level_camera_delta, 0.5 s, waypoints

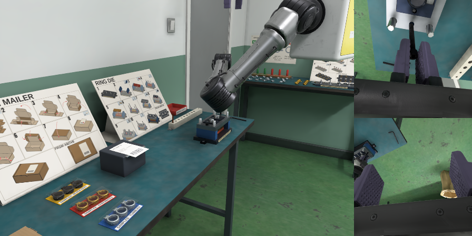R 318 -123 1689, 0 100 0, 73 0 68, 94. L 208 313 1272, 0 100 0, -87 0 50, 12. Base. Camera 1271, 0 31 95, 100 0 0

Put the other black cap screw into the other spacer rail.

R500500500 L499506500500500500488 B500500500
